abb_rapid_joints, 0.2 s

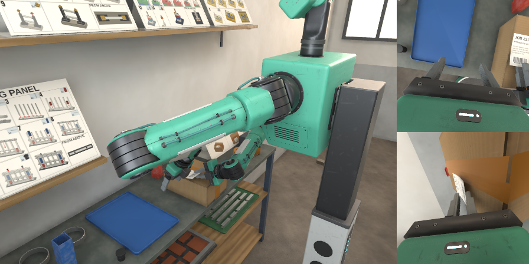R joints 41 8 -104 98 -27 -93 12, 462 85 927, 91 5 -42, -42 -2 -91, 14. L joints 65 67 -105 133 27 -67 87, 431 291 994, 44 3 -90, 5 -100 0, 80. Torso joints 835. Base. Camera -259 976 1619, 58 -72 -39, -78 -63 1
T_ROB_R: MoveAbsJ [40.5,8.0,-104.0,97.7,-26.9,-92.8,11.5], vmax, fine, tool0;
T_ROB_R: g_MoveTo 14.3;
T_ROB_L: MoveAbsJ [65.0,66.9,-105.1,133.4,27.3,-67.3,87.1], vmax, fine, tool0;
T_ROB_L: g_MoveTo 79.9;
Set_torso [834.6];
Set_base [0.0,0.0,0.0];

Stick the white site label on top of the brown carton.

T_ROB_R: MoveAbsJ [40.1,8.3,-103.9,99.4,-26.6,-93.9,10.8], vmax, fine, tool0;
Set_base [0.0,0.1,0.0];
